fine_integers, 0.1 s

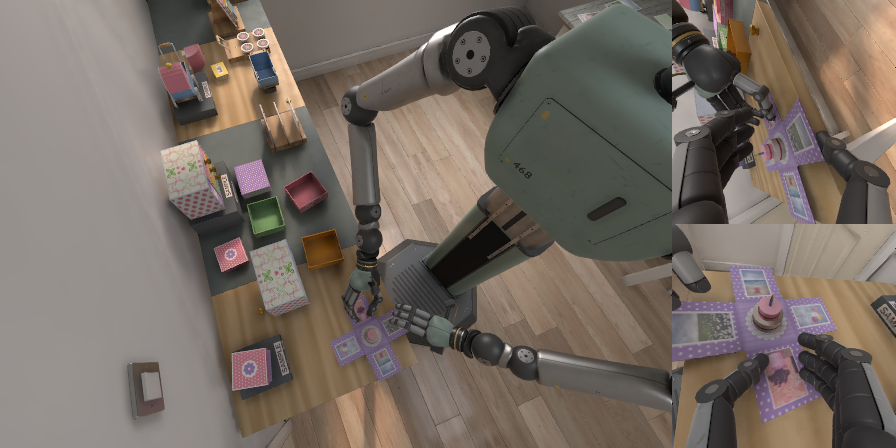R 416 -61 25, 51 60 -61, 85 -43 30, 34, tips 0 -27 145, 23 25 147, 0 25 147, -23 25 147. L 332 30 45, 42 -73 -54, -27 47 -84, 72, tips 0 45 144, 23 -44 146, 0 -44 146, -23 -44 147. Base. Camera 545 -3 1003, -22 -32 -92, -81 58 -1
41602,-6056,2534,-21542,-15432,-12591,3355,0,-2674,14504,2303,2451,14680,0,2451,14679,-2303,2482,14667,33244,3021,4530,-6535,24754,-13441,7172,0,4535,14446,2303,-4377,14622,0,-4407,14648,-2303,-4423,14677,0,0,0

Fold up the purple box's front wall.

41429,-6159,1772,-21562,-15402,-12369,3585,0,-2879,14596,2303,2472,14658,0,2472,14658,-2303,2482,14767,33296,3012,6386,-6540,24761,-13443,7229,0,4635,14546,2303,-4411,14623,0,-4395,14649,-2303,-4434,14635,4,2,1
